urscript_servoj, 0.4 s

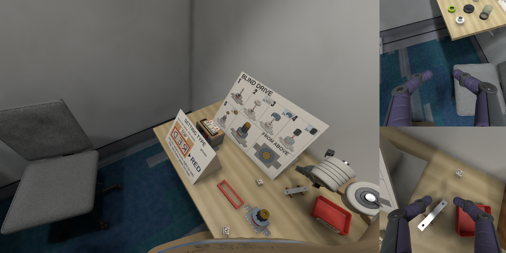R joints -34 30 15 123 -10 -81 158, 222 -534 104, 21 -51 -83, -80 -59 15, 39, tips 0 -28 146, 0 27 146. L joints 33 43 1 64 25 -90 132, 389 743 246, -1 61 -79, 100 1 -1, 37, tips 0 27 146, 0 -27 146. Torso joints 629. Base. Head -15 49. Camera 88 -19 696, 63 -17 -76, -26 -97 0
servoj([-0.5999, 0.5295, 0.2696, 2.1552, -0.1782, -1.4217, 2.7638]) # right
rq_move(177) # right
set_thumb([0.000, -0.028, 0.146]) # right
set_index([0.000, 0.027, 0.146]) # right
servoj([0.5702, 0.7541, 0.0122, 1.1251, 0.4425, -1.5719, 2.3119]) # left
rq_move(180) # left
set_thumb([0.000, 0.027, 0.146]) # left
set_index([0.000, -0.027, 0.146]) # left
set_torso([0.629])
set_base([0.000, 0.000, 0.0000])
set_head([-0.2613, 0.8561])

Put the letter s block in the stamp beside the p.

servoj([-0.4116, 0.5690, 0.1953, 1.7605, 0.3383, -1.3330, 2.7008]) # right
servoj([0.5687, 0.7547, 0.0131, 1.1275, 0.4431, -1.5731, 2.3113]) # left
rq_move(181) # left
set_thumb([0.000, 0.026, 0.146]) # left
set_index([0.000, -0.026, 0.146]) # left
set_base([0.000, 0.000, -0.0003])
